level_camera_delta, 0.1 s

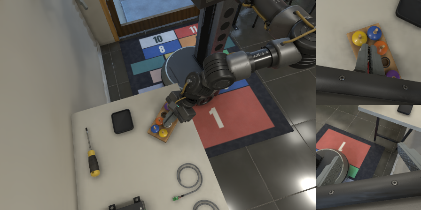R -319 501 777, 52 60 -61, -64 -20 -74, 110. L -21 665 255, -53 80 -28, -47 0 88, 5. Camera 733, -8 89 44, 100 9 0

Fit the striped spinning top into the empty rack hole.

R500500500500500500500 L501510500500500500499
